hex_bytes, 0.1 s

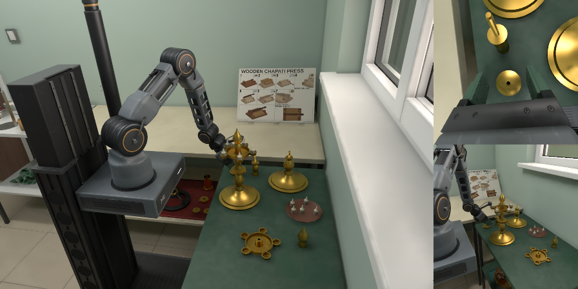R 45 707 1142, 62 78 -12, -20 0 -98, 72. Base. Camera 757, -3 47 88, 100 6 0

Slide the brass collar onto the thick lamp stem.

7B28048508008008003CF800800800
